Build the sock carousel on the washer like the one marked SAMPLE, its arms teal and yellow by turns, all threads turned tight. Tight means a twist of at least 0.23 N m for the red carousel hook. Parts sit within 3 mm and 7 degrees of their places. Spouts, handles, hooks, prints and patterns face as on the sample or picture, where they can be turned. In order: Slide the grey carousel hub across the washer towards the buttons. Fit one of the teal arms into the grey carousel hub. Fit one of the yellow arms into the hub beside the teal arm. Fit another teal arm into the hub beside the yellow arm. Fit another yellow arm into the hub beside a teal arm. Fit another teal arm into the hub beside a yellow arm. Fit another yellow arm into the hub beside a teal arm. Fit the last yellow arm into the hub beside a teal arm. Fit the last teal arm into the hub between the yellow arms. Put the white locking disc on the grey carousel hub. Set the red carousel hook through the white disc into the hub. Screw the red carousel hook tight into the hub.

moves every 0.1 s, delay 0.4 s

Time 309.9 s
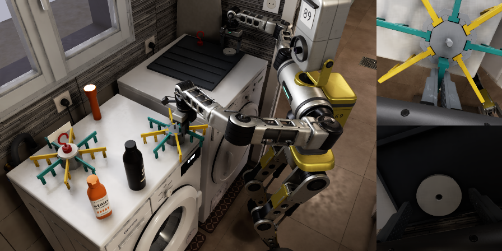C544 R562737662500600500416500554093e620685620 L500730482500600500553500585007e543669425

R500505500 L500505500
R500505500 L500505500
R500504500 L500505500
L500505500
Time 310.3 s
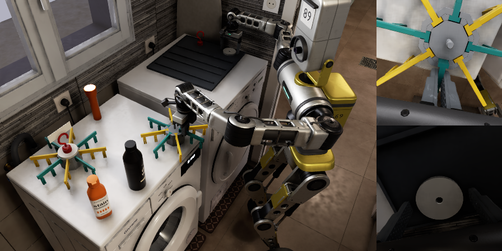C544 R562738662500600500416500554093e621685620 L500732482500600500553500585007e543670425

L500505500
L500505500
L500504500
hold
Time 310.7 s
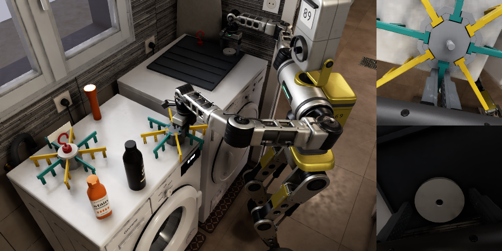C544 R562740662500600500416500554093e621686620 L500734482500600500553500585007e543671425

hold
hold
R500500500500500500460 L500500500500500500514
R500500500500500500460
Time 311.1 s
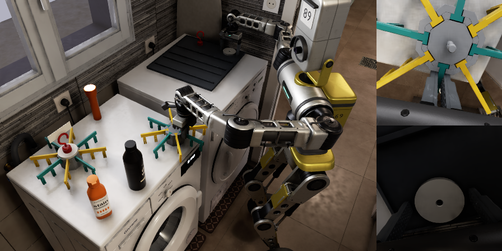C544 R562740662500600500416500554093e621686620 L500736482500600500553500585007e543673425

R500500500500500500460
R500500500500500500490
R500497500500500500490 L501500500501500501500
R500489500500500500490 L503500499503500504500
R499481498 L505501496505500509500
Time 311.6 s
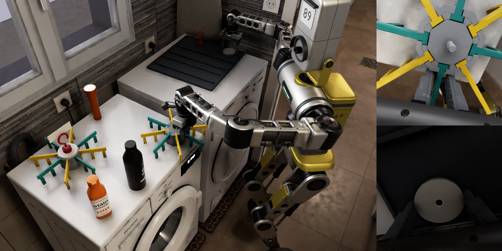C544 R562740662500600500416500554074e621686620 L500736482500600500553500584021e543673424

R496473492 L508502494509500514500e510495463
R493473483 L511503492511500518500e514494457
R488480471 L514503491513500521500
R483489459 L515502491515500522500
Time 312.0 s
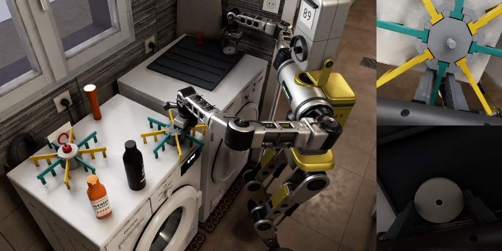C544 R562737662500600500416500554074e621686620 L501736482496600503553500585021e543672422

R478494449 L517502491515500523500
R475496443e493501501 L517501492515500522500
R474497440e488502501 L515500493514500520500
R473497440 L512500493511500517500
